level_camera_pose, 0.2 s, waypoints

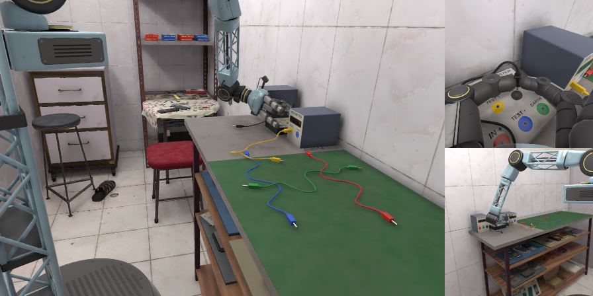R 276 312 1188, 89 23 -39, -40 -1 -92, 4, tips 0 -17 159, 30 126 156, 0 10 162, -30 124 157. Camera 1242, 1 37 93, 100 -2 0
R569578547589523461460499408004t500500500i500500500m500500500r500500500

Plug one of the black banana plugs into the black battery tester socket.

R569578547589524461460499408000t500507496m500487492r500501499
